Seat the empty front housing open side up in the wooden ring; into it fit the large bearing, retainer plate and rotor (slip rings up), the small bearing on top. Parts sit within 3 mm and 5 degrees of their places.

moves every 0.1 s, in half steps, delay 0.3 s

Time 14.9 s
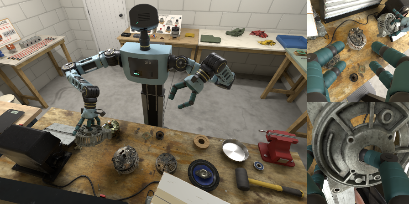C544 R405666369486578439481438424045t519433627i519494624m481593614r481434631e361627459 L519613364427561469438462569039t519527631i519472631m481472631r481528631e598630424

R537456503463462497500t500504503 L466534484531518521500t500501500i500499500m500499500r500501500
R538460502465460499500t500505504 L464534486531518521500t500504501
R540462500466460497500t500508505 L463536487532518520500i500496501m500496501r500504501
R538462499466460497500t500514506 L463536487532518520500
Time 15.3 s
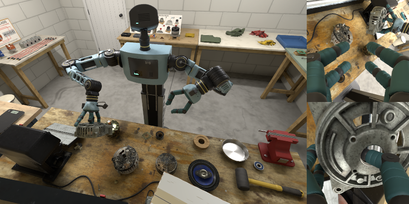C544 R410658369497563422494422438044t519436630i519496624m481593614r481434631e358626467 L514618361417555487452443566027t519522630i519479630m481479630r481521630e593636418

R540462498465460496500t500520505 L460536487534518521500
R540462498465460496500t500515504 L458538488534518521500
R540464498466458494500 L457538489534518521500
R541466496469458492500 L457540489532516520500
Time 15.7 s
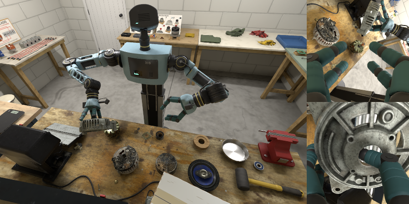C544 R417652368516547413504412453044t519434631i519495624m481593614r481434631e357626473 L508624359411546505466426558033t519525631i519475631m481475631r481525631e586642412

R543468495471456491500 L455538491532516520500
R544472494474456488500 L454540489534516518500
R549474493477454485500 L451540489534516518500
R550474491479454481500 L450542490534516518500
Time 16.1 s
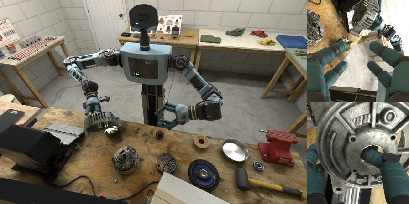C544 R424647367537531413510405470044t519436632i519496625m481593614r481434631e357626476 L501630357408532522480413546033t519525631i519475631m481475631r481525631e578648408

R549472490479454481500e507436449 L448542492535514520500
R546472490479456481500e513428439 L447542493537514519500
R545474491480456483500 L444544493537512519500
R546476492481454484500 L442544494536512517500
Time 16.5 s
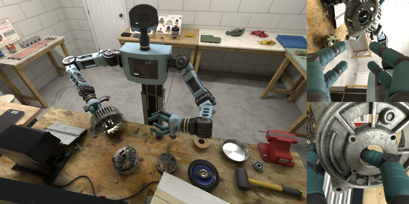C544 R432643365561517422507401485044t519436632i519496624m481593614r481434631e357622472 L493637355408517535494405529033t519525631i519475631m481475631r481525631e568652404

R548476491481456484500 L442544497534512516500
R548476491483456486500 L446540498533510514500
R549480490487464488500 L455534499529508512500
R554486486489476491500 L463526500522506510500
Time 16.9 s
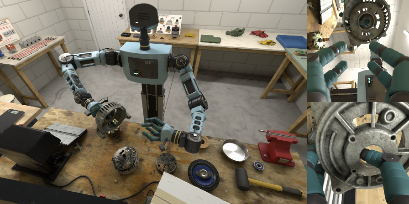C544 R440639364579502438500400496044t519436631i519496624m481593614r481434631e360614461 L484643353410499543505401509033t519525631i519475631m481475631r481525631e557655402

R548490485495488494500 L476516502514504507500
L487508503508502504500
R516494497
hold
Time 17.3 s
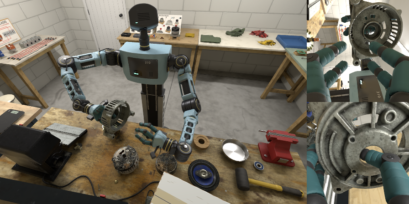C544 R448637361588494452495400503044t519436631i519496624m481593614r481434631e364614452 L477648352412487546512401495033t519525631i519475631m481475631r481525631e549656400

hold
hold
hold
hold
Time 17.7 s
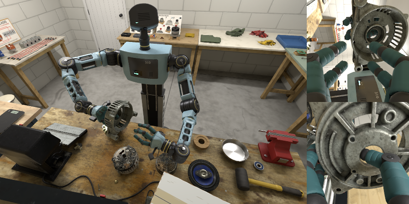C544 R450636361588494452494400503044t519436631i519496624m481593614r481434631e365615450 L476649352413486546512401493033t519525631i519475631m481475631r481525631e548656400

R503498503 L502498506
L504496507
hold
R501498504
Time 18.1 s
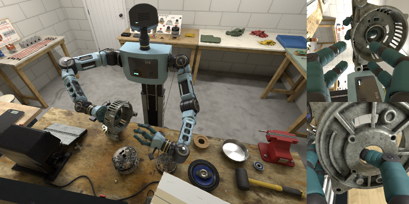C544 R450636360588494452494400503044t519436631i519496624m481593614r481434631e365615450 L476649352412486546512401493033t519525631i519475631m481475631r481525631e548656400

L502498506
hold
hold
L478498514497502500500
L451500526496504498500
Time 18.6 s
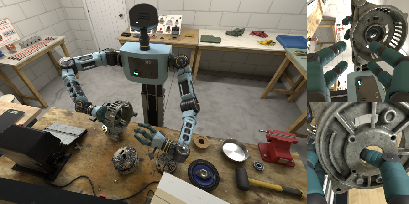C544 R450637361588494452494400503044t519436631i519496624m481593614r481434631e365615450 L476649353412486546512401493033t519525631i519475631m481475631r481525631e549657401

L425500538
L411502547496504498500
R501496504 L418500546
L433500541
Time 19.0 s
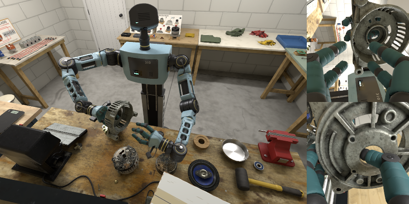C544 R450637361588494452494400503044t519436631i519496624m481593614r481434631e365615450 L470649355413487548511401494033t519525631i519475631m481475631r481525631e546657401

L458500528
L480498517
hold
hold
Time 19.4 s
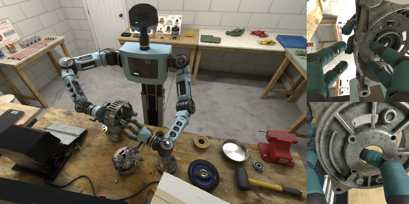C544 R449637361588494452494400503044t519436631i519496624m481593614r481434631e365615450 L458649361414488549511401495033t519525631i519475631m481475631r481525631e542660402

hold
Lt500496500i500505500m500505500r500495500
hold
Lt500496500
Lt500496500i500505500m500505500r500495500
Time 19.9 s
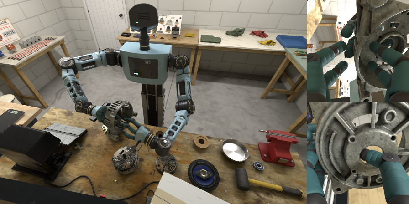C544 R450637361588494452494400503044t519436631i519496624m481593614r481434631e365615450 L458649362414488549511401495032t519524631i519476631m481476631r481524631e542660402

Lt500496500i500505500m500505500r500495500
Lt500496500
Lt500496500i500505500m500505500r500495500
Lt500496500i500505500m500505500r500495500
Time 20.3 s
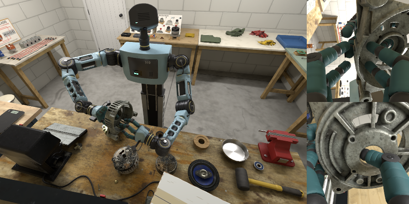C544 R450637361588494452494400503044t519436631i519496624m481593614r481434631e365615450 L458649362414488549511401495021t519519631i519482631m481482631r481518631e542660402

Lt500496500i500505500m500505500
Lt500496500i500505500m500505500r500495500
Lt500496500i500505500m500505500r500495500
Lt500496500i500501500m500505500r500495500
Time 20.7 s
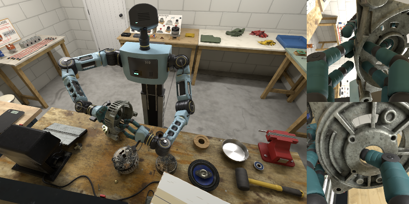C544 R450637361588494452494400503044t519436631i519496624m481593614r481434631e365615450 L458649362414488549511401495011t519514631i519487631m481487631r481513631e542660402

Lt500496500i500499500m500499500r500495500
Lt500496500m500499500r500501500
Lt500495500
Lt500499500i500502499m500503499r500497499
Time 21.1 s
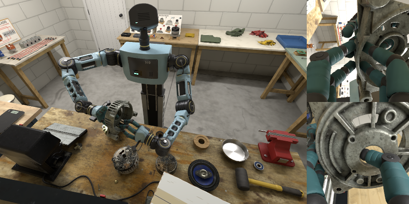C544 R450637361588494452494400503044t519436631i519496624m481593614r481434631e365615450 L458649362414488549511401495005t519510631i519489631m481490632r481510632e542660402

Lt500493496i500515493m500516493r500484493
Lt500487492i500524487m500524487r500475487
Lt500485491i500526486m500526485r500474485
hold
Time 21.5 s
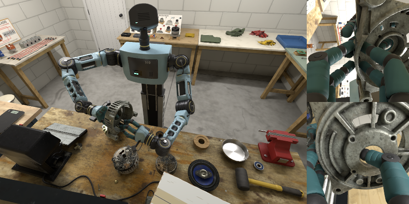C544 R450637361588494452494400503044t519436631i519496624m481593614r481434631e365615450 L458649362414488549511401495003t519507631i519489631m481490631r481508631e542660402

Lm500526485r500475485
Lt500485492i500525486r500474484
hold
Lt500484491i500526485m500527484r500473483
Lt501484491m500528483r500472482
Lt501483491i500527484 B500502500
Lt501483490i500528483m500529482r500471481 B499509498
Lm500530481r500470480 B498518496
L510498502500500500500t500482490i500529483 B497529493
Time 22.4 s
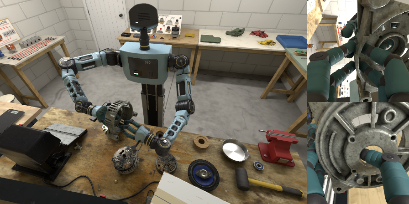C544 R450637361588494452494400503044t518436631i519496624m481593614r481434631e366615450 L457649362414488549511401495000t518506630i519491630m481491631r481507631e542660402

Lt500482489i500530482m500531480r500469479 B497538491
Lt500481489i500530481r500468478 B496546490
Lm500532479 B495553489
Li500531480m500532478r500467477 B495558487
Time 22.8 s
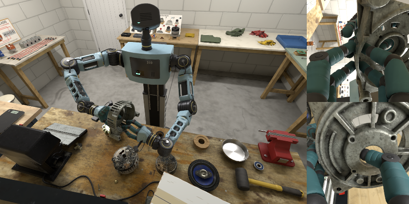C544 R456637360587493451494400503044t518436631i519496624m481593614r481434631e376615450 L463649361414489550510401495000t518506630i519491630m481491631r481507631e552660400

Lt501480488r500467476 B495562485
B495565485
B494567485
B494567485
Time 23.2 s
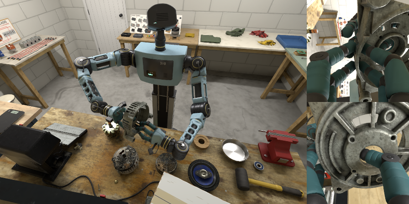C544 R475637357585494448494400503044t518436631i519496624m481593614r481434631e398615451 L483649358416489553510401495000t518506630i519491630m481491631r481507631e572660393

B494565485
B495562486
B495557487
B496551488
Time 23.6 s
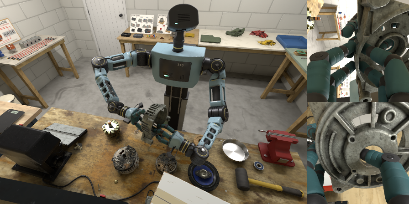C544 R497637353583494444495400503044t518436631i519496624m481593614r481434631e424615450 L505649354419489557510401494000t518506630i519491630m481491631r481507631e596660385

B496543490
B497535492
B498526494
B499517496
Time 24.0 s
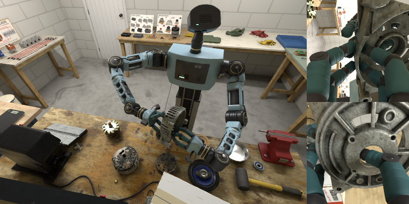C544 R516637349581494441495400504044t518436631i519496624m481593614r481434631e445615449 L523649349421488560510401494000t518506630i519491630m481491631r481507631e614660378

hold
hold
hold
hold
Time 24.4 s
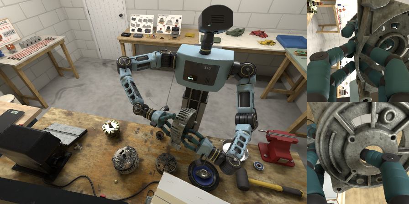C544 R523637347580494440495400504044t518436631i519496624m481593614r481434631e452615448 L531649347422488561510401494000t518506630i519491630m481491631r481507631e620660375

hold
hold
hold
hold
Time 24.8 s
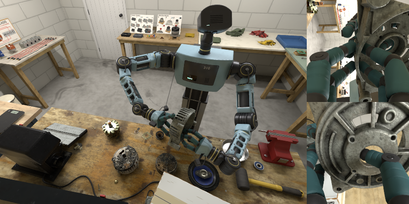C544 R522637347580493440495400504044t518436631i519496624m481593614r481434631e452615448 L529649347422489561509401494000t518506630i519491630m481491631r481507631e620660375

hold
Rt500493498i500507505r500496499 L501498504
Rt500487494i500513506r500496498
Rt500485493i500513506
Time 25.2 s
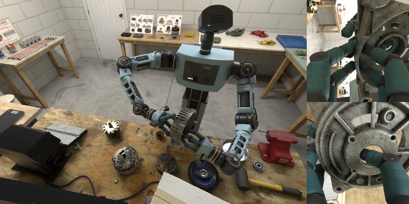C544 R522637347580494440495400504044t518436631i519496624m481593614r481434631e452615448 L530649347422489561510401494000t518506630i519491630m481491631r481507631e620660375

R504500502t500485491i500513505
Rt500499500i500514505
R503500503t500506504i500514504
Rt500510506i500514504
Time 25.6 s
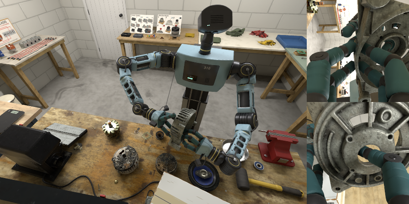C544 R522636347580493440494400504066t518422626i519505629m481593614r481431630e452615448 L530649347422489561509401494000t518506630i519491630m481491631r481507630e620660375

Ri500511503
Ri500506502
Ri500499500
Rt500501500i500495500
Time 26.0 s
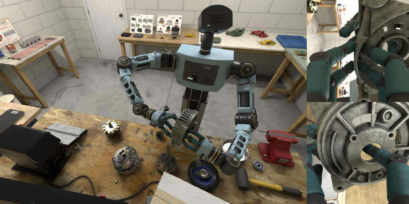C544 R522637347580493440494400504074t518426628i519517633m481593614r481430629e452615448 L530649347422489561510401494000t518506629i519491630m481491631r481506630e620660375

hold
Ri500497500 Lt501482489i499532479m499533477r499468476
hold
R495496510i500499500
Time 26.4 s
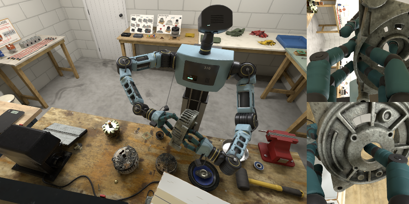C544 R522636347580493440494400504070t518429629i519515634m481593614r481430629e452615448 L530649347422489561510401494000t518505629i519490630m481491631r481506630e620660375

R480490520i500498500
R463484534
R450480543
R439484552502504499500 L507496499
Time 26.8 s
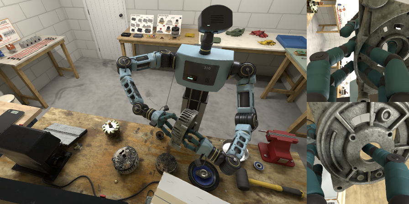C544 R521636348580494440494400503068t518429629i519513634m481593614r481430629e452615449 L530649347422489561510401494000t518506629i519490630m481491631r481506630e620660375

R432494555507514496500 L518498490
R430508557515524493500 L531502484499500498500
R430516554521532490500 L541504483496500493500
R435524550524536488500 L542508491494502487500
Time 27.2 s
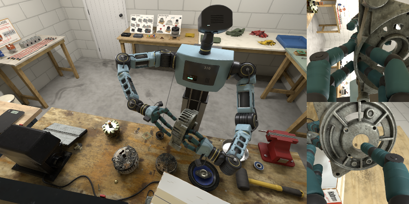C544 R512634355578494438494400502067t518429629i519512634m481593614r481430629e449613459 L531650346422489561509401494000t518506629i519490630m481491631r481506630e620660375

R436526549527540488500 L535510504489502481500
R438526547527540488500 L529512515486504475500
R437526546528542487500 L524512522485504473500
R440528546528542487500 L521512524484504472500
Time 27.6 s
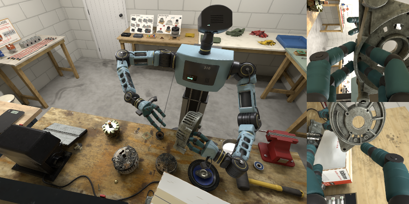C544 R500638362565498424487401492067t518429629i519512634m481593614r481430629e447616476 L537651344421495562503400497000t518506629i519490630m481491631r481506630e624659373

R438528545528542487500 L521512524484504472500
R438528545528542487500 L522514526484504472500
R438526545527542488500 L522514526484502472500
R438526545527542488500 L524514525484502472500
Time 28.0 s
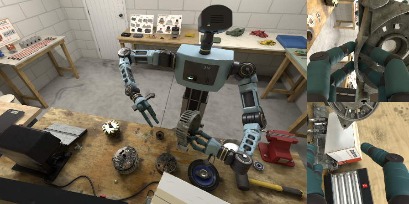C544 R489642369545507411477405481067t518429629i519512634m481593614r481430629e449619491 L540654347423513563487401506000t518506629i519491630m481491631r481506630e630657373

R435526544527542488500 L524514525484500472500
R434528543528542487500 L525514526484500472500
R432528540528542487500 L523514527484500472500
R429528537528542487500 L525516526482500473500
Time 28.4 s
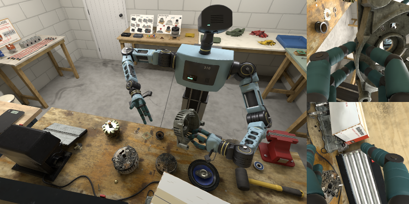C544 R478647375525519405465410474067t518429629i519512634m481593614r481430629e453622502 L543658351428532562471405515000t518506629i519491630m481491631r481506630e635655372

R428528535527542488500 L525516526482498473500t501481489i499531480m499533477r499467475
R426528537528544487500 L525516526484498475500
R427528538528544487500 L526516528482496476500t501480489i499530481m499532478r499466475
R432526540528544487500 L527516529482496476500
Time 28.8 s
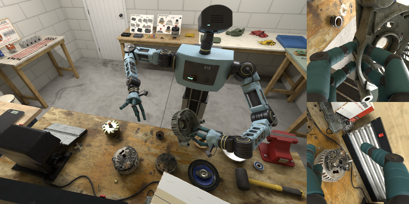C544 R466652381505532405452418470067t518429629i519512634m481593614r481430629e456621508 L547661355434549557456413523000t518507630i519491630m481492630r481507631e640653372

R437526543527544488500 L529516531481496474500
R440524546527542488500 L530518529481496474500t501479488i499529482m499532479r499465474
R444524548527542488500 L529518531481494477500
R445524549528542487500 L530520529481494477500
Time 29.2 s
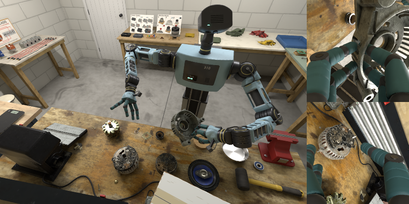C544 R454657387486547413439426471067t518429629i519512634m481593614r481430629e458621511 L550665359441564550443424531000t518508631i519492629m481492630r481508631e645650372

R446522548528544487500 L532520531481492477500t501478487i499528483m499531479r499464473
R446524548528544487500 L533520532481492477500
R444524545528544487500 L534522534479490478500
R440526543528542487500 L535522535480490480500
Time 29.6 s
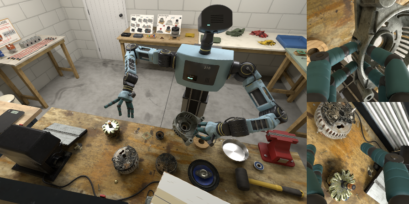C544 R444662394471560426428435476067t518429629i519512634m481593614r481430629e458621512 L555669364450577540432437537000t518508631i519492629m481492630r481508631e649648372

R438524542529542488500 L535524535480490483500
R439524539527542488500 L535522535483490483500
R440524538527540488500 L530520532484490485500i499528483m499531480r499464472
R448520534523536491500 L526516528487492488500
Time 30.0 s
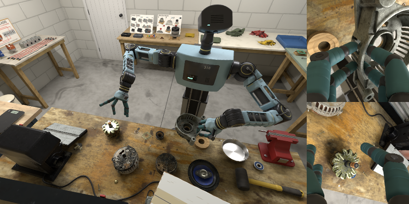C544 R434666402460573444419444484067t518429629i519512634m481593614r481430629e456620509 L560673369459587527422451539000t518508631i519492629m481492630r481508631e654646374

R458518528519530492500 L522512523489492491500i499528484m499531480r499464472
R472512519515520495500 L517508517
L512502511496498498500
R495500507
